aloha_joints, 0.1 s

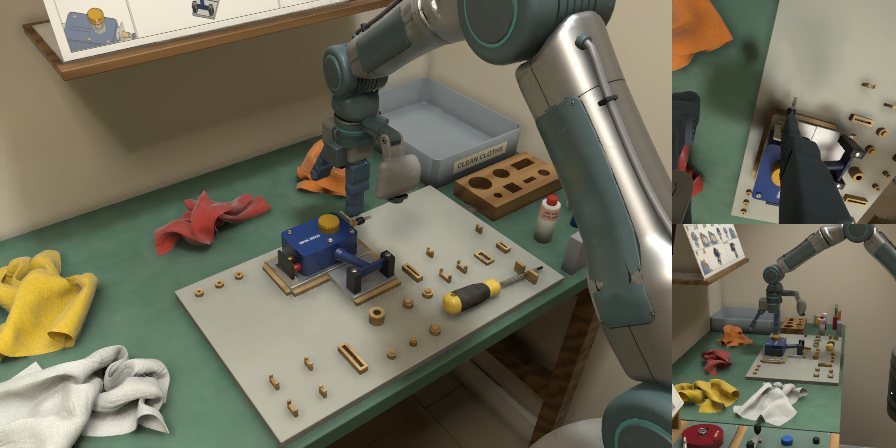R joints 14 41 86 0 54 -98, 634 -155 82, 0 0 -100, -99 12 0, 89. Torso joints 113. Base. Camera 13 436 695, 59 -53 -60, -66 -75 0
[0.251, 0.709, 1.494, -0.002, 0.937, -1.703, 0.99, 0.113, 0.000, 0.000, 0.000]

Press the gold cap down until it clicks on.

[0.257, 0.702, 1.488, -0.002, 0.950, -1.709, 1.00, 0.113, 0.000, 0.000, 0.000]
